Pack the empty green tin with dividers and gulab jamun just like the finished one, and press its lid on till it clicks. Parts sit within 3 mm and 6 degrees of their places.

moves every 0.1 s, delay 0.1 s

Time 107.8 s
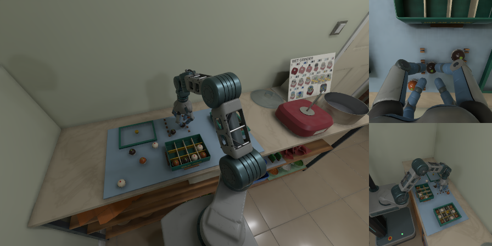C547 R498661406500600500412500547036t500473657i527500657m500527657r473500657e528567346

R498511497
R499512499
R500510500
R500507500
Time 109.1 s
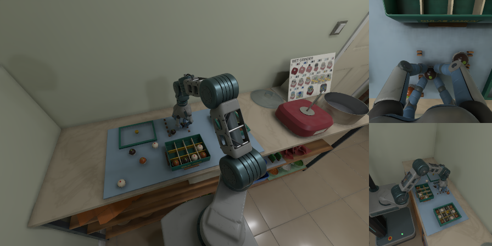C547 R497667405500600500412500547029t500476658i524500658m500525658r476500658e526568348

R500498500
R500492500i495500498
R501483497
R502475493m500496498
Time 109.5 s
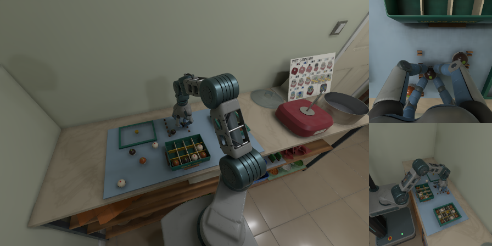C547 R497665405500600500412500547027t500477657i523500658m500523658r476500657e527568347

R505472481
R509474466
R512481453
R514491444
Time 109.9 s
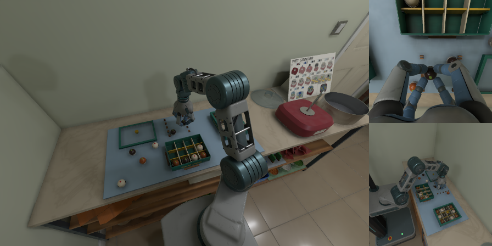C547 R498656399500600500412500547027t500477657i523500658m500523657r476500657e531561338

R515498440
R516500439
R515505444
R512513454
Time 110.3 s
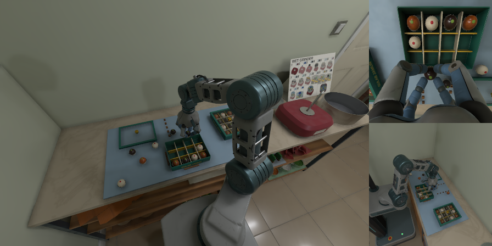C547 R505652372500600501412499547027t500477657i523500657m500523657r476500657e542553319

R508519470
R503522486
R500521496
R500515500
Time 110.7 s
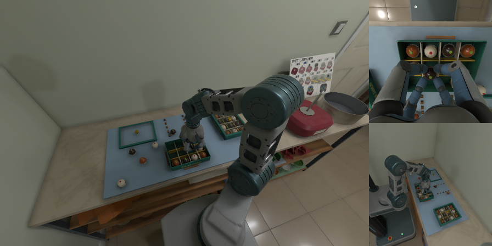C547 R509659358500600501412500547027t500477657i523500657m500523657r476500657e546551313

R500508500
R500503500
hold
hold
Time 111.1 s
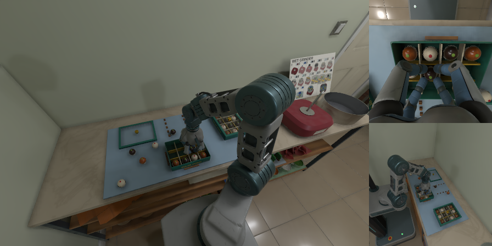C547 R509664358500600500412500547027t500477657i523500657m500523657r476500657e544552315

Rt500502500i496500498m500497499r503500499
Rt500501500i499500500m500499500r501500500
Rt500499500i501500500m500501500r499500500
Rt500498500i502500500m500502500r498500500
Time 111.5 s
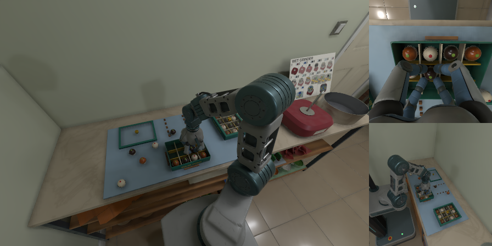C547 R509664358500600500412500547028t500477657i524500657m500524657r476500657e544552315

hold
Ri502500500
Rm500501500
hold
